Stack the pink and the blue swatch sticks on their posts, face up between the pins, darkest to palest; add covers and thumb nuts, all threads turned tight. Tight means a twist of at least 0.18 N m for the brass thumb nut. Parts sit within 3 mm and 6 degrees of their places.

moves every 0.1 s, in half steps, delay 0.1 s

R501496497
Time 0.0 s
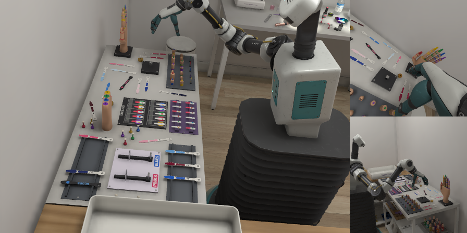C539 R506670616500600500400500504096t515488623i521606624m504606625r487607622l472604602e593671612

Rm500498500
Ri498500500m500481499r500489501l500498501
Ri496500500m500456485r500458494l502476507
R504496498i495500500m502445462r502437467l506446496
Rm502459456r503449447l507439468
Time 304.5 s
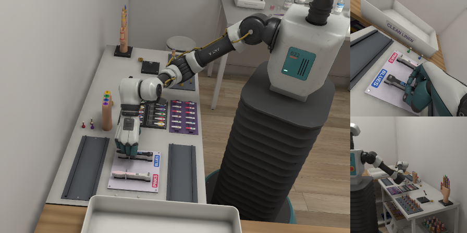C539 R487707451510600499493500400000t517535606i519555608m507544567r490541560l479541554e525674542

R503500501t501502499
R503502501t500501500i500499500
R502502499t500499500i500501500
Rt500496501i500504500
Rt500496500
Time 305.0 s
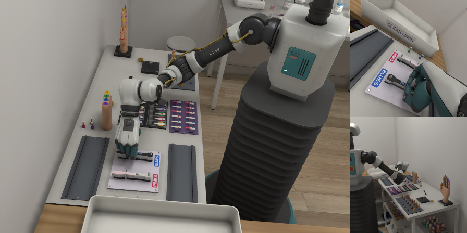C539 R487708451510600499493500400000t518535606i519555608m507544567r490541560l479541554e525674542

hold
Rt500499500i499503500m500500501r500500501l500500501
Rt500501500m500500504r500499503l500499502
R504488500501500502500t500497500i499506500m500500505r500498503l500499504
R505472502500498504500t500496500m500500505r500499503l500499504
R506460517500486509500
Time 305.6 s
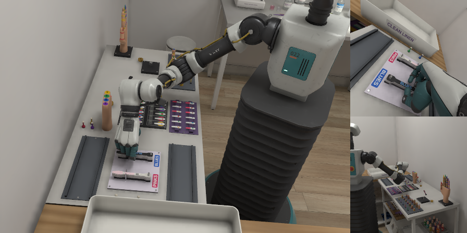C539 R487708451510600499493500400006t518532607i518562608m507543571r491540562l479540556e525674541

R507458541500466511500r500500502
R510468561500456509500m500500501l501500501
R512478569500458509500r500500502
R511488559499470507500l500500501
R509492529
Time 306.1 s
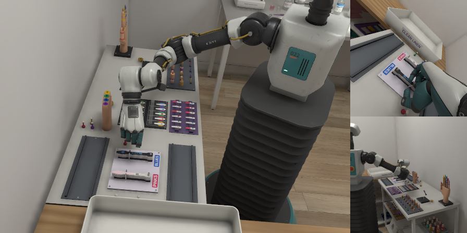C539 R488700462501600501519500402011t518528607i518565608m507543574r491540565l479539559e516656556

hold
hold
hold
hold
hold
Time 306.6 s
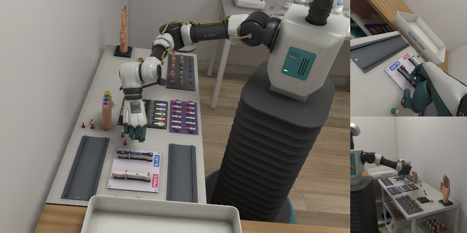C539 R489700465500600500525500403011t518528607i518565608m507543574r491540566l478539560e514647561

B498499499
B494496498
B488493497
B481489495
B474485492
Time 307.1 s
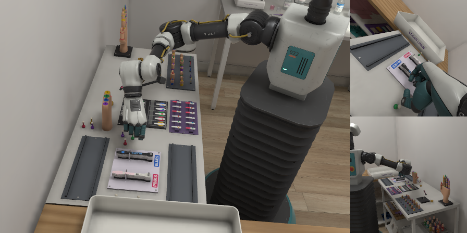C539 R489700469500600500524500403011t518528607i518565608m507543574r491540566l478539560e514647564

B468481490
B464479489
B460477488
B457475487
B456474487
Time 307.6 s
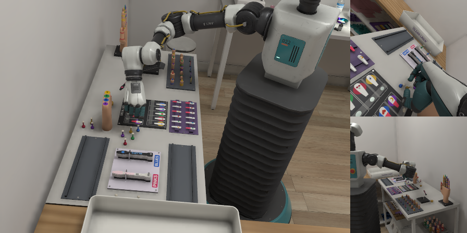C539 R486700496500600500520500402011t518528607i518565608m507543574r491540566l478539560e515647588

B455473487
B455474487
B456475487
B459477487
B462478488
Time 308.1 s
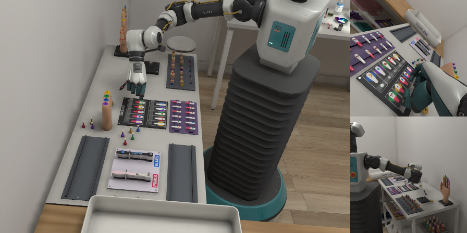C539 R485700530500600500515500401011t518528607i518565608m507543574r491540566l478539560e518647620

B467480490
B472483492
B478487493
B484491495
B491495497
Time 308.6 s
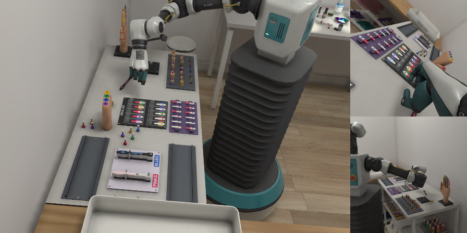C539 R485700553500600500512500401011t518528607i518565608m507543574r491540566l478539560e521647643

hold
hold
hold
hold
hold
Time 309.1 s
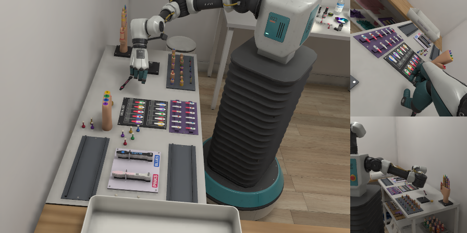C539 R485700554500600500512500401011t518528607i518565608m507543574r491540566l478539560e522647646

hold
hold
hold
R482498515500490500500
R460500533500476500500
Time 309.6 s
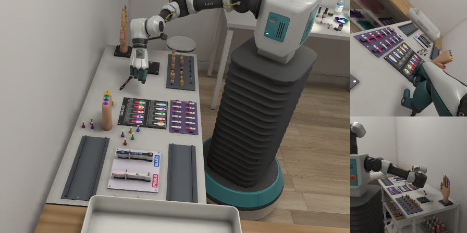C539 R485700555500600500512500401011t518528607i518565608m507543574r491540566l478539560e522647646

R438502552501462502500
R430504558501450502500
R435510556500448500500
R448518546499454498500
R471526528500468500500
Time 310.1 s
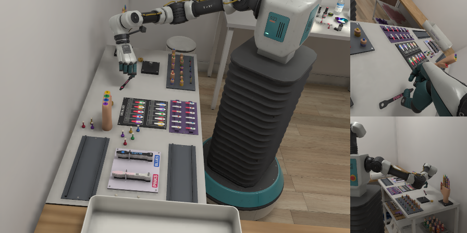C539 R470702566500600500543500410011t518528607i518565608m507543574r491540566l478539560e520653636

R492528510503482501500
R503516503503492501500
R504504500
hold
hold
hold
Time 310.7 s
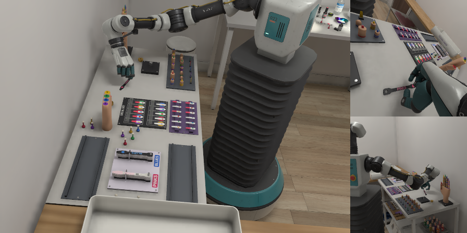C539 R466707570500600500557500418011t518528607i518565608m507543574r491540566l478539560e519659627

hold
R502514499
R502530499
R502536499
R503528501
R503520501
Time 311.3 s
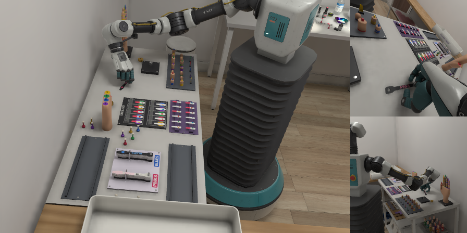C539 R466713570501600500557500418011t518528607i518565608m507543574r491540566l478539560e520661624

R503512501501504502500
R500502500501528502500
R501498502501556502500
R502498505500570500500i499501500
R502496504498572501500
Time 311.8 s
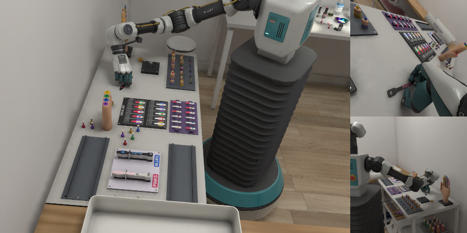C539 R466716570500600501535501406011t518528607i518565608m507543574r491540566l478539560e522661630

R501496502498572501500
R503496501498566501500
R504492498498530501500
R504486498498492501500
R501476497500464500500
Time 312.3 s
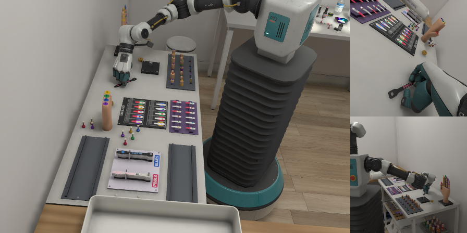C539 R466715570500600500491500400011t518528607i517566608m507543574r491540566l478539560e524649648

R502470499500454500500
R503476497500466500500
R504488498500486500500
hold
hold
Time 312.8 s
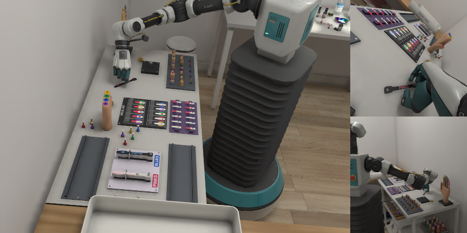C539 R466711570500600500515500401011t518528607i517566608m507543574r491540566l478539560e522652642

R503480503500496500500t500502500i500499500
R503462501500486500500t500504499i500497499m500500498r499501498l501500498
R502450499500466500500t500501500i500499500m499500500r499500500l501500500
R504454498500448500500t500502499i500498499m500500499r500500499l500500499
R504478498500438500500t500499500i500499500m500500501r500500501l500500501
R503504497500440500500t500501499i500497499m500500499r500501499l500500499
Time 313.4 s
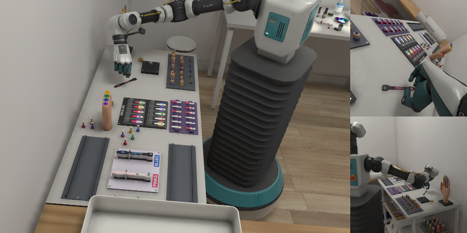C539 R466704570500600500536500407008t518531606i518564607m506543573r490540565l479539559e519652637

R505522496502454499500t500502501i500497501m500500501r500500501l500500501
R505526498502470499500t500501500i500499500l501500500
R505516502502484499500t500502501i500499501l500500501
Rt500501499i500498499r500500499l500500499
R503496501501500502500t499500500i500500501r500501500l500499500
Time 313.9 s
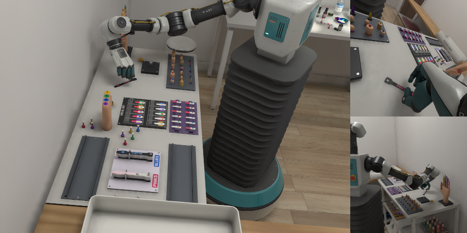C539 R466708569500600500566500425005t518532606i518562607m506543574r490540566l479539559e518660620

Rt500502499i500498499m500500499r500500499l500500499
Rt500500501i500500501m500500501r500500501l500500501
R504504500500498500500
R504520500500494500500i500501500
R504530500500494500500
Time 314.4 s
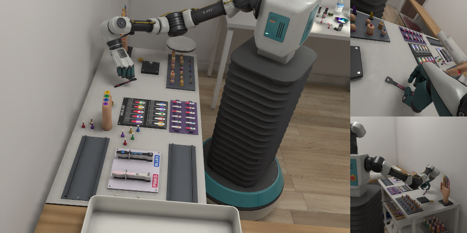C539 R466708569500600500567500426003t517533607i518561608m507543574r490540566l478539560e518660620

R503530501500496500500
R503524501
R503516501
R504508500
hold
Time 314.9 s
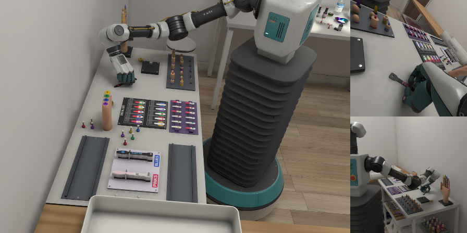C539 R466716569500600500569500428004t517533607i518561608m506543575r490540566l478539560e519663616

hold
Rt500505500i500496501
hold
R503500501i500496501
Ri500495500
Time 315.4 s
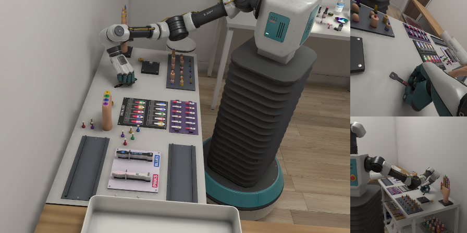C539 R466716569500600500569500428000t517537607i518558608m507543575r490540566l478539560e519663615

Rt500497500i500499500
Rt500499498i500498498m500500498r500500498l501500498
Ri500498499m500500497r500500497
Rt500502499i500497500m500500497l501500497
Rm500500497r500500497
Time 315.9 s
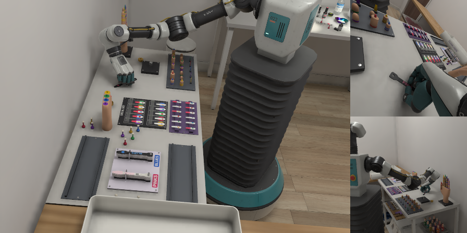C539 R466716569500600500569500428000t517536605i519556606m507543572r490540564l479539558e519663615

Ri500498500m500500497r500500497l500500497
Rm500500497
Rm500500497r500501498l500501498
R503490503
R503472503500504500500
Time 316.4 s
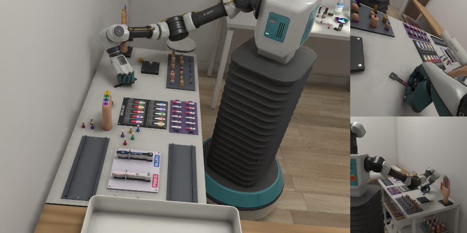C539 R466716569500600500569500428000t517536606i519556607m507543568r490540560l479540555e519663615

R506448495501516502500
R514426483501534502500
R528424461498550501500
R544442438498560501500
R556468424499556498500
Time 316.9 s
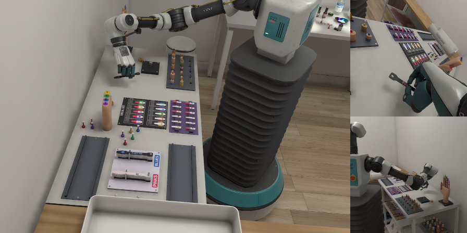C539 R469703564499600500548501412000t517536606i519556608m507543567r490541560l479540554e519658628

R553482423497546499500
R537490441497530499500
R520494471
hold
hold
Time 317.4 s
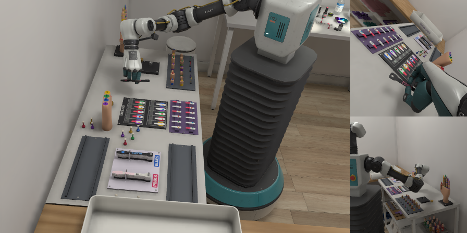C539 R478700550500600500522500402000t517536606i519556608m507543567r490541560l479540554e523661632

hold
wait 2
R502498499
hold
hold
R503496501
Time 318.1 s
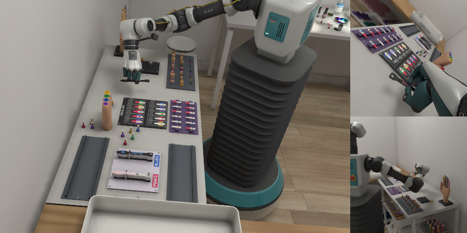C539 R478700550500600500522500402000t517536606i519556608m507543567r490541560l479540554e523661632

hold
Ri501497498m500501499r499501499 B501501501
B506505507
B516513518
B527523532
B535532543
B540537549
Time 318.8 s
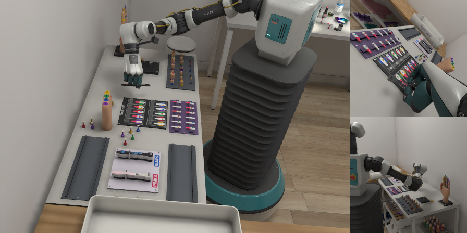C539 R481700537500600499527499404000t517535606i519555607m507544566r490542559l479540554e521661620

B543539551
B541537549
B536532544
B527524533
B517515521
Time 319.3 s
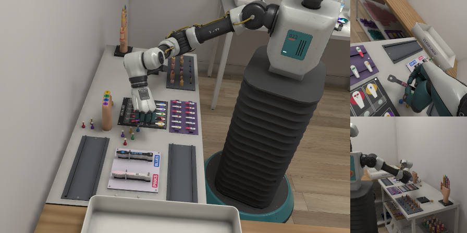C539 R497700482500600500543500410000t517535606i519555607m507544566r490542559l479540554e522661573

hold
hold
hold
hold
Rt501503499i500498500
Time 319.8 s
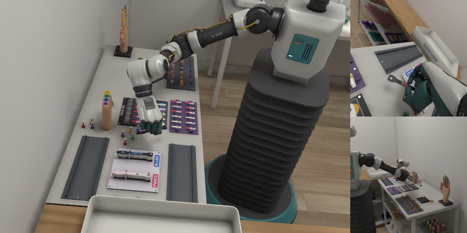C539 R500700473500600500546500411000t517535606i519555607m507544566r490542559l479540554e522660564

hold
hold
hold
hold
hold
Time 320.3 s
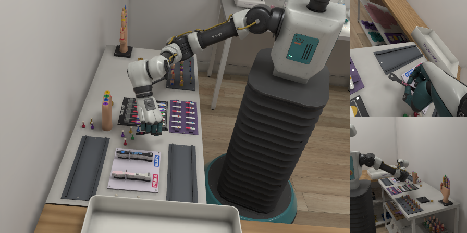C539 R501700472500600500546500411000t518536606i519556608m507544566r490542559l479540554e523661563

R494498472500508500500
R484498441500516500500
R477498410500526500500
R470498395501534502500
R468500387501540502500
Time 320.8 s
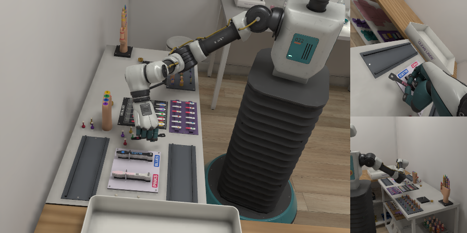C539 R497700462501600500537500407000t518536606i519556608m507544566r490542559l479540554e528669549

R469500389499540503500
R471498392499538503500
R474498404499532503500
R481502429499522503500t501503499i501497498
R489506457499512503500
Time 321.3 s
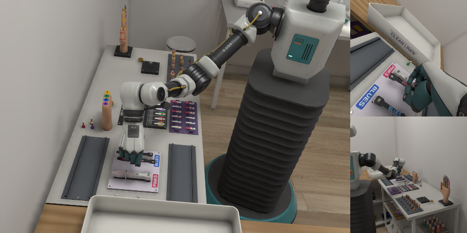C539 R490701435501600500506500400000t518536606i519556608m507544566r490542559l479540554e538668516

R494504481499506503500
hold
R501496502
hold
hold
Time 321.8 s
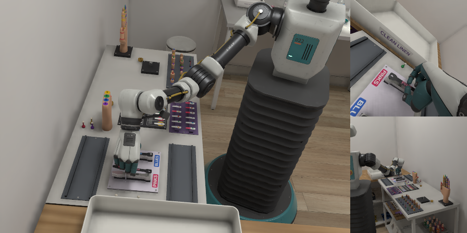C539 R488703429500600500500500400000t518536607i520555607m507544566r490542559l479540554e540664510

hold
hold
R503494501
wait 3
R501498502499500494500
R501500502501498487500
R499506503500498485500
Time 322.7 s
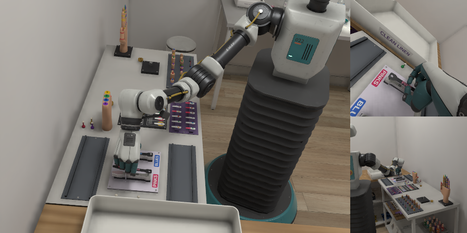C539 R488703428501600500500500400000t518536607i520555607m507544566r490542559l479540554e540664509

R501510502501498488500
R501510502501500493500
R504504500499500498500
R505504502
R503504503
